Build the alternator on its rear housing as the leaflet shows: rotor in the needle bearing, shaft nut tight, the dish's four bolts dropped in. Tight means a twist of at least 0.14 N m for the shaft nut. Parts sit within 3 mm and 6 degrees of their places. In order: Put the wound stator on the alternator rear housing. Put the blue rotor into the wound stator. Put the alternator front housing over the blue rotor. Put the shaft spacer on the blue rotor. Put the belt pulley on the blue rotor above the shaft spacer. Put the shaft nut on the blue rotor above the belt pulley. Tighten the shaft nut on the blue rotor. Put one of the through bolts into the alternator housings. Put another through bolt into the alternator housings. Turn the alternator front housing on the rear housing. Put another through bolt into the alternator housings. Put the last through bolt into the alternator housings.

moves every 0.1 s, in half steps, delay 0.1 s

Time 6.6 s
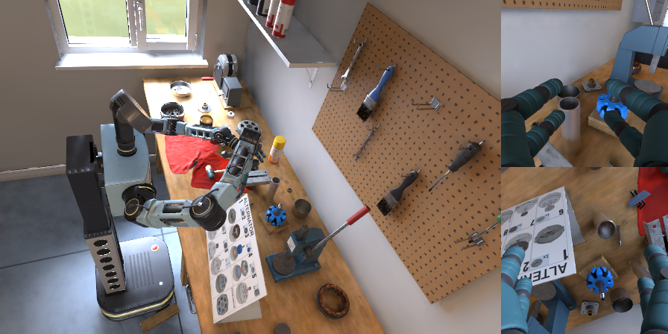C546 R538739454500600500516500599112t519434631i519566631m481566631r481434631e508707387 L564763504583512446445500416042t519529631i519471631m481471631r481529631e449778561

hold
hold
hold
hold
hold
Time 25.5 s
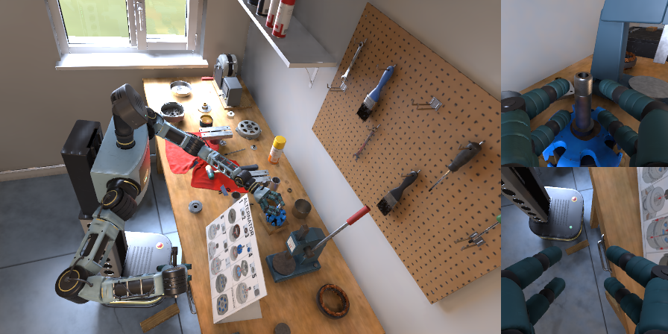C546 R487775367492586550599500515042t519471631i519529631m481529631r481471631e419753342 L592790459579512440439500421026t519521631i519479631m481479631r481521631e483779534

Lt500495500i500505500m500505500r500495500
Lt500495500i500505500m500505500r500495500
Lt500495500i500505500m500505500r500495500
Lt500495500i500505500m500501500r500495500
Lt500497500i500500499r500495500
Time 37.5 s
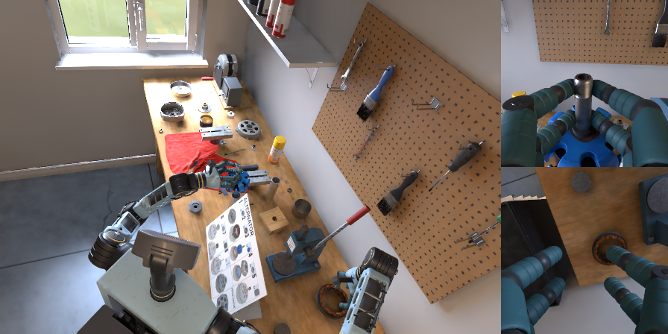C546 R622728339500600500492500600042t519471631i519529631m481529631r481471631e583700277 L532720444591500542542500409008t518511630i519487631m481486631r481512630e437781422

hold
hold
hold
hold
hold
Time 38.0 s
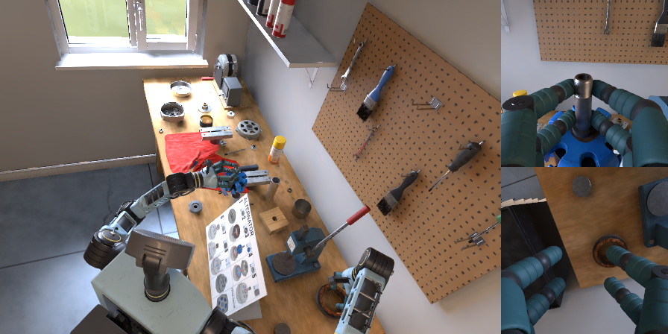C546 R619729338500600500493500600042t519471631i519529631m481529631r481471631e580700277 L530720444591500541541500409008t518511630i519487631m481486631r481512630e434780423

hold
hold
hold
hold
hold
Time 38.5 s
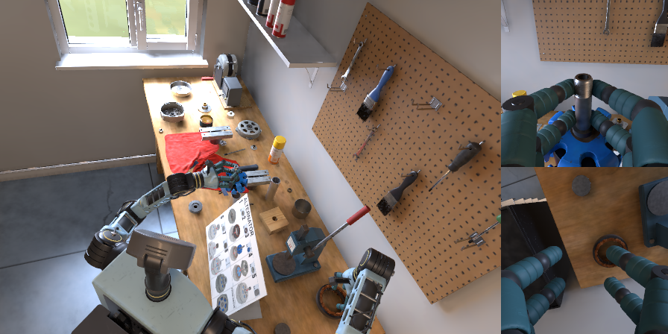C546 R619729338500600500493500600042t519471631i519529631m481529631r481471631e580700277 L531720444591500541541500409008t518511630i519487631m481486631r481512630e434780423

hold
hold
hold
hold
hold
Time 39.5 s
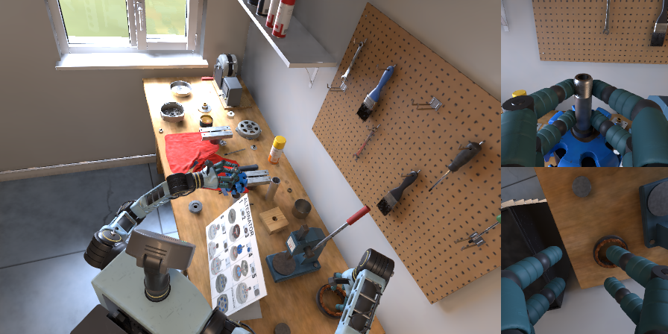C546 R619729338500600500493500600042t519471631i519529631m481529631r481471631e579700277 L530720444591500541541500409008t518511630i519487631m481486631r481512630e434780422

B505496503
B511493507
B514491510
B511493507
hold
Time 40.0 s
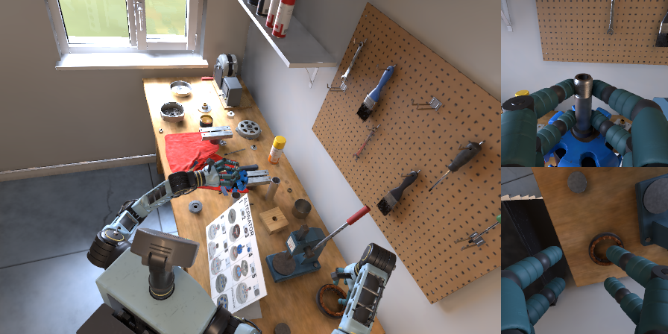C546 R623729343500600500491500600042t519471631i519529631m481529631r481471631e583700281 L532720448590501543543500410008t518511630i519487631m481486631r481512630e435780424

hold
L483484487 B495503498
B490506493
hold
R495498496
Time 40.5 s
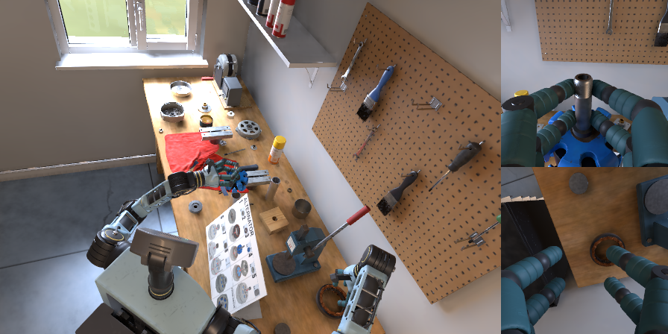C546 R620729340500600500492500600042t519471631i519529631m481529631r481471631e582700279 L531720446591500542542500409008t518511630i519487631m481486631r481512630e435780423

hold
hold
hold
hold
hold
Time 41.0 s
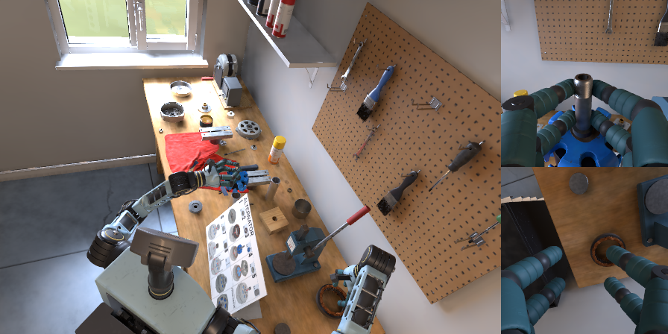C546 R621729341500600500492500600042t519471631i519529631m481529631r481471631e581700279 L532720446591501542542500409008t518511630i519487631m481486631r481512630e435781423

hold
hold
hold
hold
hold
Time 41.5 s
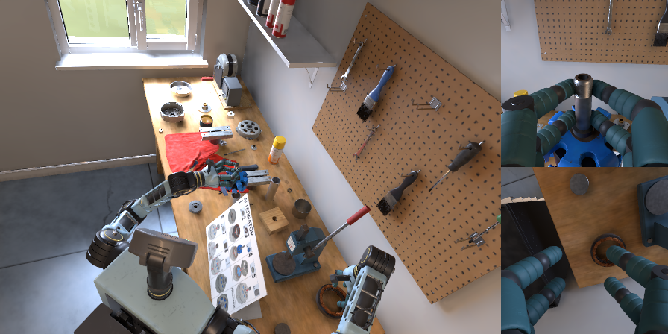C546 R621729340500600500492500600042t519471631i519529631m481529631r481471631e581700279 L531720446591501542542500409008t518511630i519487631m481486631r481512630e435781423

hold
hold
hold
hold
B498501498
B496503497
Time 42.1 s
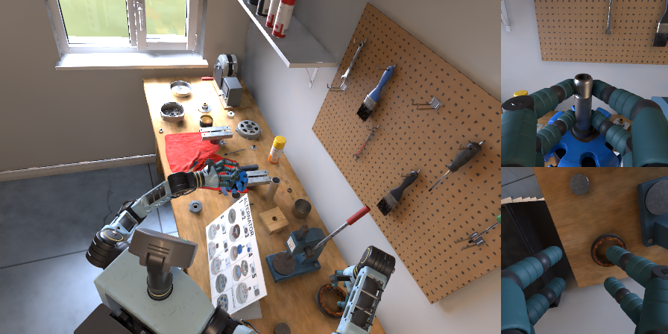C546 R620729340500600500492500600042t519471631i519529631m481529631r481471631e581700279 L531720446591500542542500409008t518511630i519487631m481486631r481512630e435781423

B495503497
B496502498
R499514502504506501500 B502499501
R513554520509520505500
R528592539513530510500
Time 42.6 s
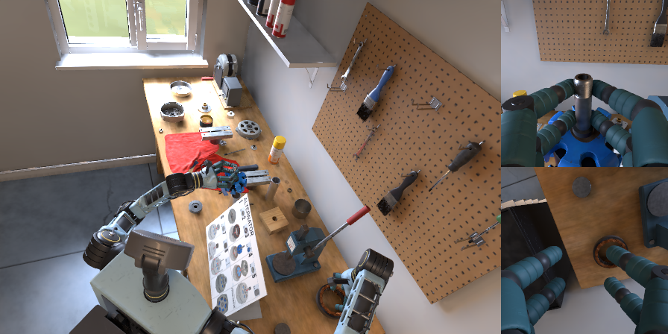C546 R618729338500600500494500600042t519471631i519529631m481529631r481471631e580700277 L529719444591500541541500409008t518511630i519487631m481486631r481512630e434781423

R531612544515532514500 L503494500
R525614540513526513500
R521614539510518513500e538534529
R523618543506508512500e537526544
R526620548501498508500e534520557
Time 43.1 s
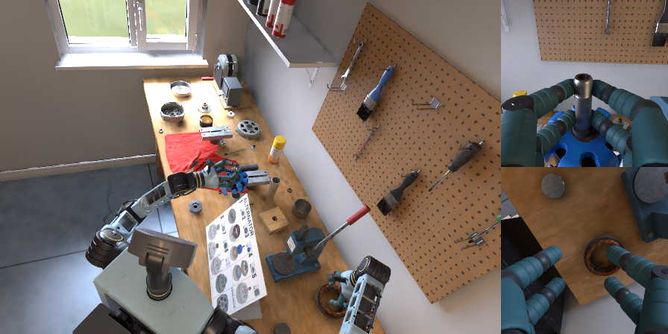C546 R625750348492599508512493599042t519471631i519529631m481529631r481471631e587707280 L531720445591500541541500409008t518511630i519487631m481486631r481512630e434781423

R529622550499490502500e533518566
R528620552496482495500
R525618550493474487500
R522616547492468478500
R518600539493470477500
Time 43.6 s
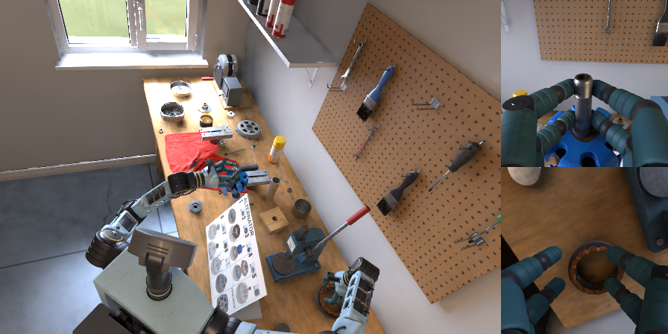C546 R632775359490599505505496600042t519471631i519529631m481529631r481471631e593711293 L531720445591501541541500409008t518511630i519487631m481486631r481512630e434781423

R509564525496478482500
R503530512
hold
hold
hold
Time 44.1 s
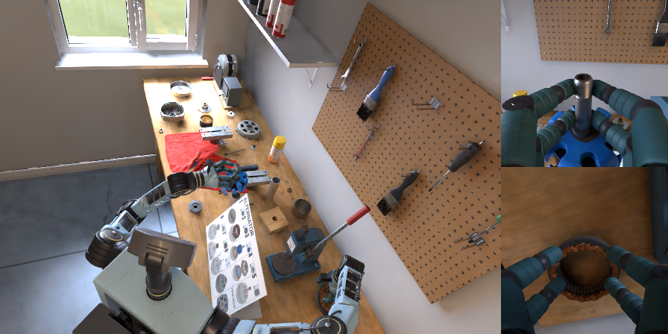C546 R635789365500600500491500600042t519471631i519529631m481529631r481471631e595712301 L531720445591500541541500409008t518511630i519487631m481486631r481512630e434781423

hold
R495496496
hold
R497494498
hold
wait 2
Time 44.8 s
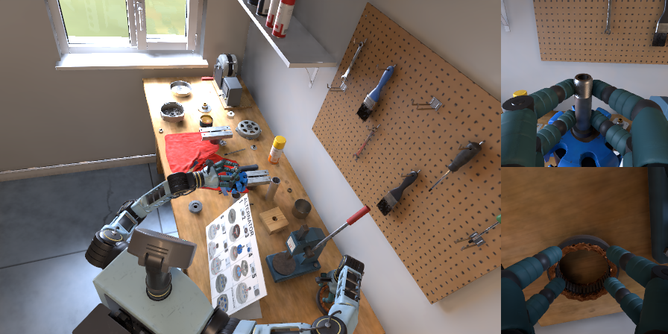C546 R635789365500600500491500600042t519471631i519529631m481529631r481471631e595712301 L531720445591500541541500409008t518511630i519487631m481486631r481512630e434781423

R521516496
R545534497
R564550499
R568556500
R563560501
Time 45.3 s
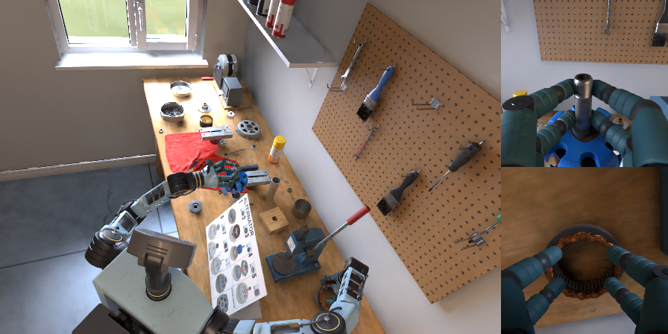C546 R642794365499600500491500600042t519471631i519529631m481529631r481471631e597716305 L531720445591500541541500409008t518511630i519487631m481486631r481512630e434781423

R550564498
R531564496
R514564495
R504552495
R498538496
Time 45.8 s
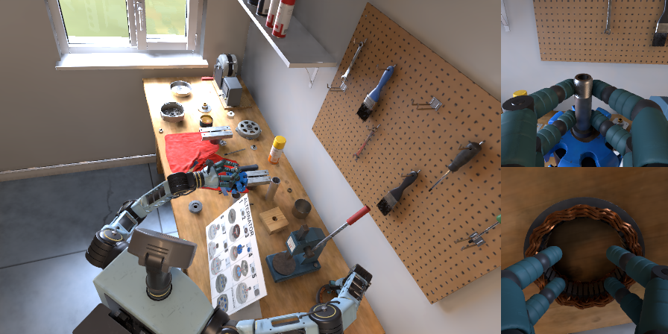C546 R651808366500600500491500600042t519471631i519529631m481529631r481471631e599725314 L531720445591500541541500409008t518511630i519487631m481486631r481512630e434781423

R495520496
hold
hold
hold
hold
Rt500488500i500513500m500513500r500487500
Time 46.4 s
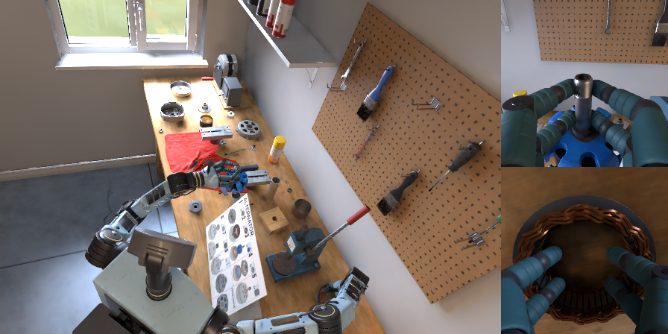C546 R651812366500600500491500600042t519471631i519529631m481529631r481471631e600727315 L531720445591500541541500409008t518511630i519487631m481486631r481512630e434781423

Rt500476500i500525500m500525500r500475500
Rt500465499i500535500m500535500r500465500
Rt500462498i500534500m500538499r500468500
Rt500459495i500539497m500544496r500465497
Rt501457489i500548489m500552487r500460490
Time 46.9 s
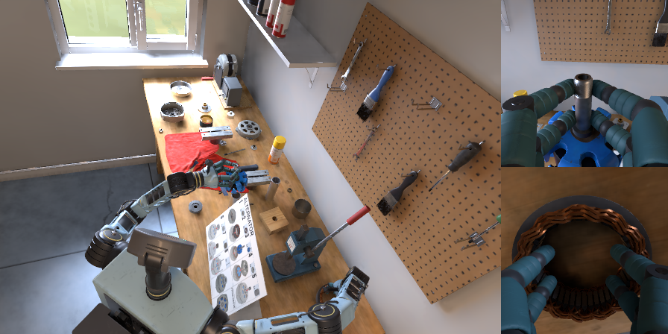C546 R651811366500600501491499600056t518462636i519534636m481532636r481460636e600727315 L531720445591500541541500409008t518511630i519487631m481486631r481512630e434781423

Rt501454485i500552484m500555483r500456486
Rt502452481i500555479m500558478r500452482
Rt502449478i500559476m500561474r500449480
Rt503446474i500563471m500565469r500446476
Rt503445474i500566467m500568464r500444473
Rt504445474i500568464m500569464r500441470
Ri500568464r500438466
R496504492497498500500i500569464r500437465
Rt505445474
hold
R496502492
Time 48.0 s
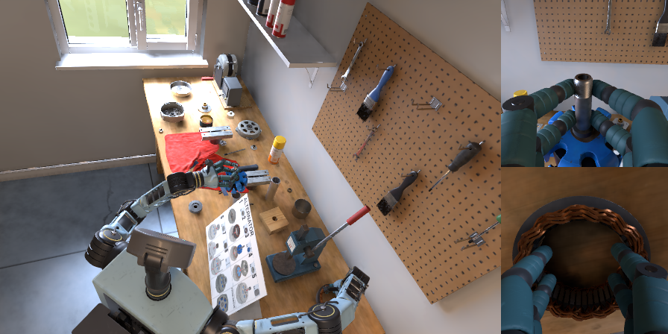C546 R651811366500600501492499600059t517459638i519535639m481534639r481460638e600727315 L531720445591500541541500409008t518511630i519487631m481486631r481512630e434781423

R496492492t506446474
R496478492
R496458492t507445474
R495436494e494474505
R486414495
R478402493t508446474
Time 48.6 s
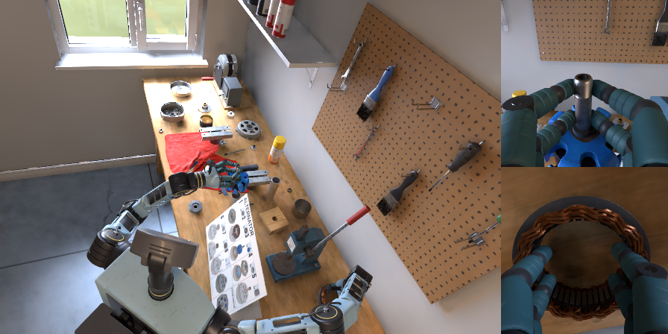C546 R652806366500600500491500600059t517459638i519535638m481534639r481460638e599725313 L532720445591501541541500409008t518511630i519487631m481486631r481512630e434781423

R465398490
R455396486
R448398482t509446474
R443396482
R439398481e478456460
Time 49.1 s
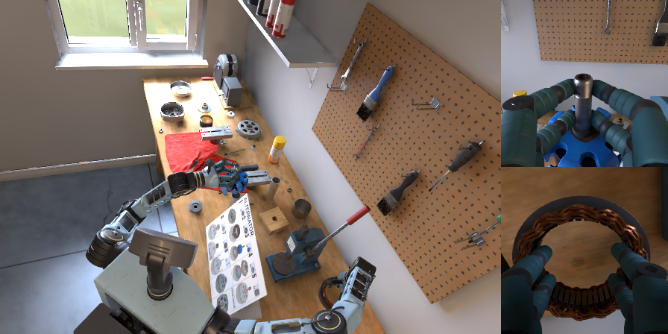C546 R645788364500600500491500600059t517459638i519535638m481534639r481460638e597715306 L531720445591501541541500409008t518511630i519487631m481486631r481512630e434781423

R433398481t510446474
R431400482r500437464
R428404482t511446473r500437464
R425408482r500437464
R422410483r500437464
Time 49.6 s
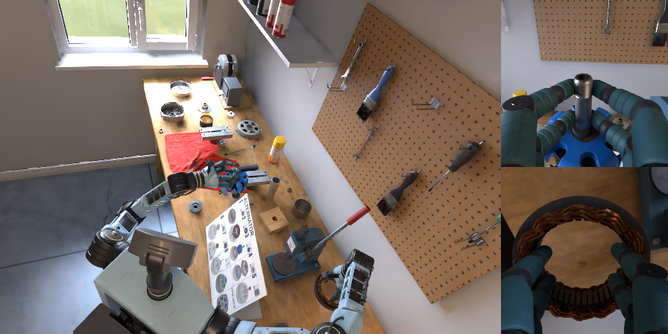C546 R633770361500600500491500600059t517459638i519535638m481534639r481460638e592708295 L531720445591500541541500409008t518511630i519487631m481486631r481512630e434781423

R420410486t512446473
R417412489
R414414494500502500500r500437464
R413418498t513446473r500437464e469462494
R409422503r500437464
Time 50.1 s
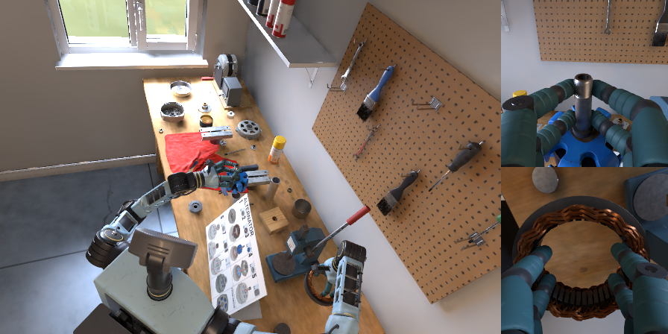C546 R617754360500600500491500600059t517459638i519535638m481534639r481460638e587703288 L531720445591500541541500409008t518511630i519487631m481486631r481512630e434781423

R408426507t514447473r500437464
R406430511r500437464
R403432514
R401438517e481474518
R400442519e486480522
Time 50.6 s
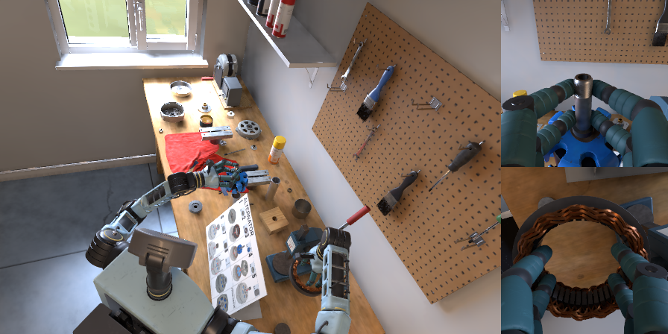C546 R600741362501600500492500600059t517459638i519535638m481534639r481460638e581696287 L531720445591501541541500409008t518511630i519487631m481486631r481512630e434781423

R396450520e495486526
R394456522e494484531 L494490495
R393464524e496486535
R392470522e499490540
R392478522e504494544
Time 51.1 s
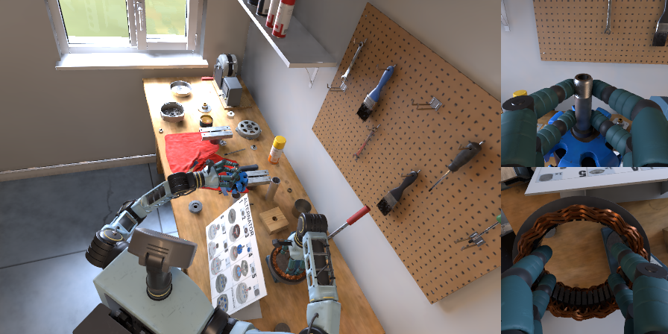C546 R580734368501600500492500600059t517459638i519535638m481534639r481460638e579693291 L531720445591501541541500409008t518511630i519487631m481486631r481512630e434781423

R389484523e506496548
R390492521e507496553
R390500521e506498558
R391508520500500503500e506498561
R393514518e505502565
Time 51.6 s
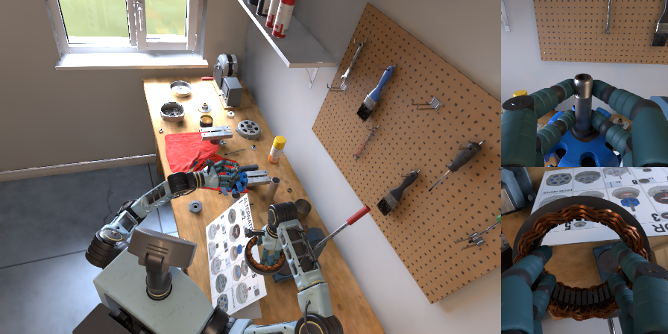C546 R559733373501600500492500600059t517459638i519535638m481534639r481460638e580692299 L531720445591500541541500409008t518511630i519487631m481486631r481512630e434781423

R395522515e503504568
R398530514e503508571
R405542512e507514573
R411550510e508518575
R425550508e504516564
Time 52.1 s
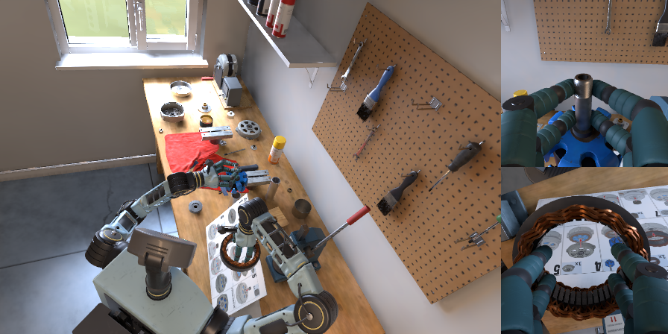C546 R539741377501600499493501600059t517459638i519535638m481534639r481460638e580692312 L531720445591500541541500409008t518511630i519487631m481486631r481512630e434781423

R438544505e505520559
R448540502e528564585
R462526501502500501500e543594591
R477512500503502502500e537582569
hold
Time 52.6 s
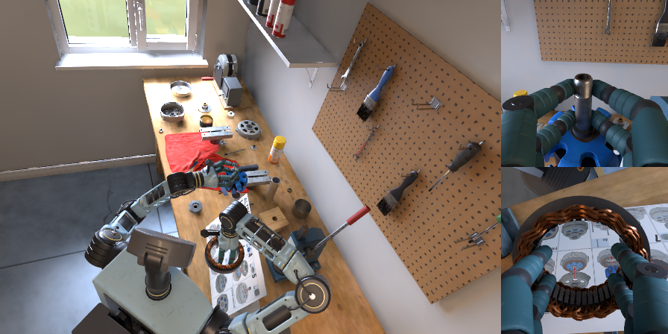C546 R528751379501600500492500600059t517459638i519535638m481534639r481460638e584700327 L530720445591500541541500409008t518511630i519487631m481486631r481512630e434781423

hold
hold
hold
hold
hold
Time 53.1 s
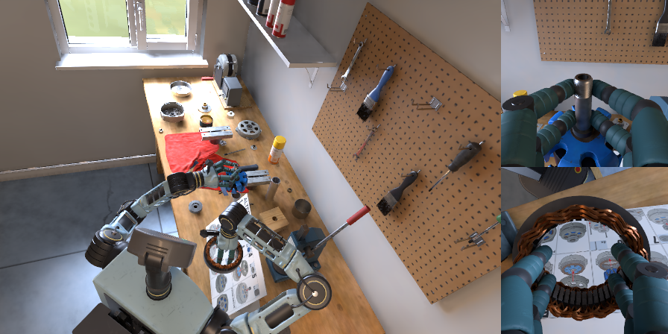C546 R527751379500600501493499600059t517459638i519535638m481534639r481460638e586706331 L531720445591500541541500409008t518511630i519487631m481486631r481512630e434781423

hold
hold
R498490493500500500500
hold
B499500500
B498501500
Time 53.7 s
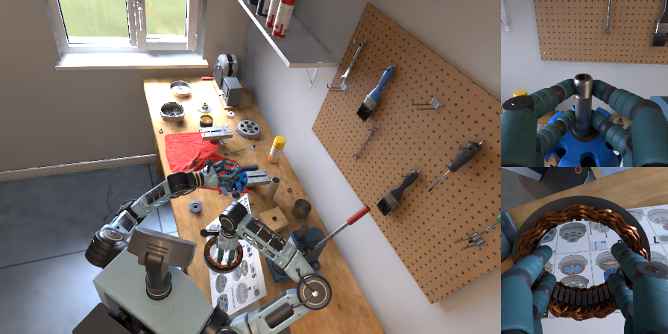C546 R527751380500600501493499600059t517459638i519535638m481534639r481460638e586706331 L531720445591500541541500409008t518511630i519487631m481486631r481512630e434781423

B497502500
B496504500
B495504500
B494505500
B494505500
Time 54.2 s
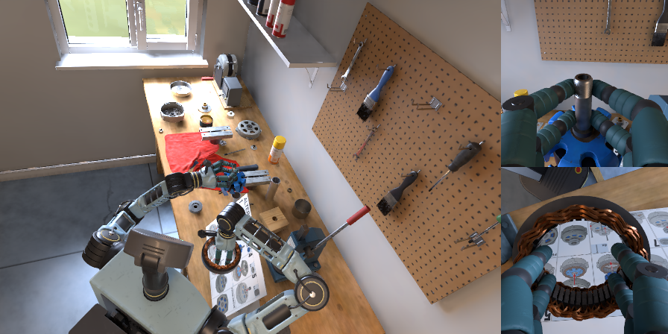C546 R525751379500600500493500600059t517459638i519535638m481534639r481460638e584706330 L528720444591500541541500409008t518511630i519487631m481486631r481512630e432781422

B493506500
B492506500
B492507500
B492507500
B492506500
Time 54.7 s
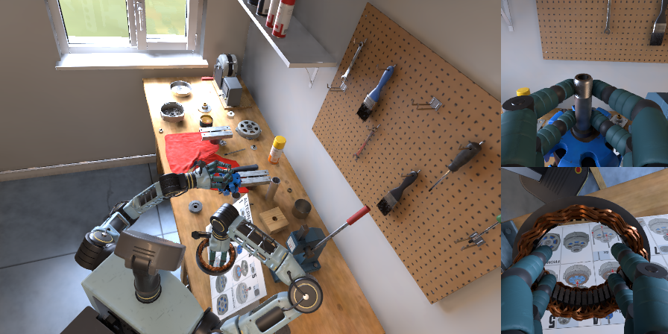C546 R520751377500600501493499600059t517459638i519535638m481534639r481460638e579706329 L524720443591500541541500409008t518511630i519487631m481486631r481512630e428781420

B492506500
R498492493 B493506500
B494505500
B495504500
B496503500
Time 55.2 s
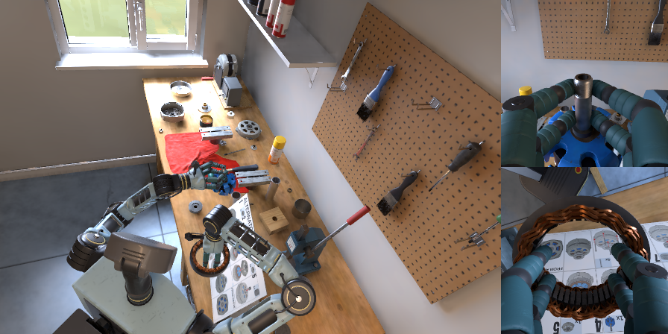C546 R516752375500600500493500600059t517459638i519535638m481534639r481460638e575706327 L519720441591500541541500409008t518511630i519487631m481486631r481512630e423781419

B497503500
hold
hold
B499500500
B497501500
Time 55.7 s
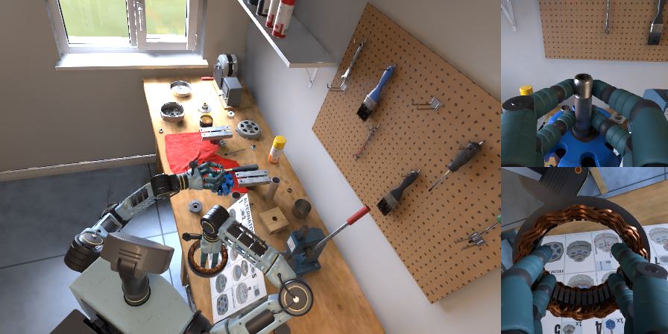C546 R514752375500600500493500600059t517459638i519535638m481534639r481460638e573706326 L517720441591500541541500409008t518511630i519487631m481486631r481512630e421781418

B496503500
B496504500
B495505500
B493505500
B493506500
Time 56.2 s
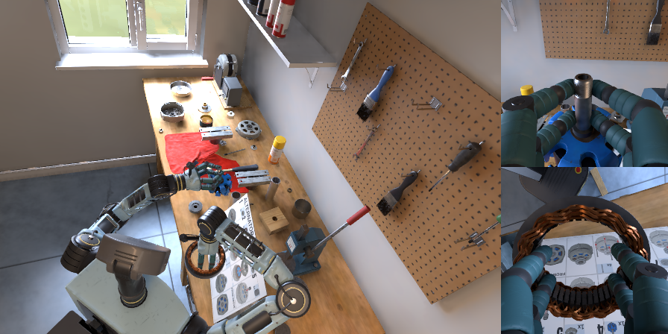C546 R511752374500600501493499600059t517459638i519535638m481534639r481460638e571706325 L515720440591500541541500409008t518511630i519487631m481486631r481512630e419781417

B493506500
B492506500
B491506500
B492507500
B493506500
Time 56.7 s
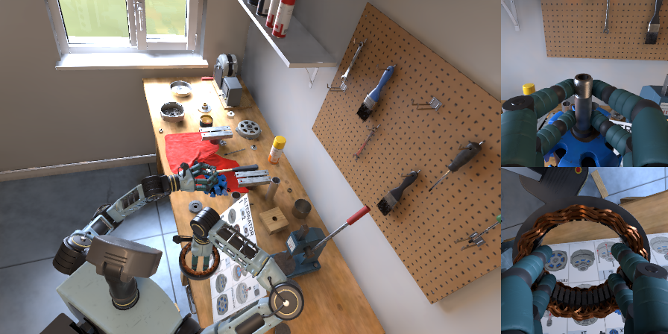C546 R507752372500600500493500600059t517459638i519535638m481534639r481460638e566706323 L510720438591500541541500409008t518511630i519487631m481486631r481512630e414781415

B493506500
B493505500
B494505500
B495504500
B496503500
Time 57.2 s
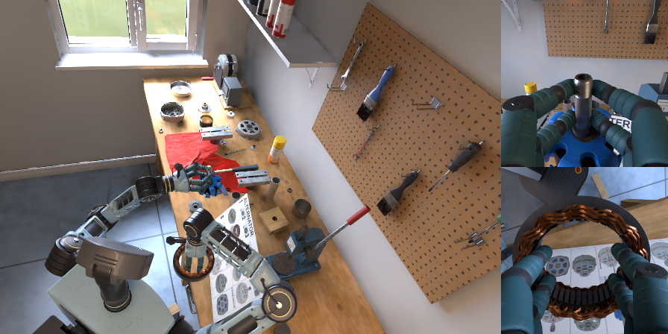C546 R502752370500600500493500600059t517459638i519535638m481534639r481460638e561706322 L505720436591500541541500409008t518511630i519487631m481486631r481512630e409781414

hold
B499501500
hold
B499501500
B497502500
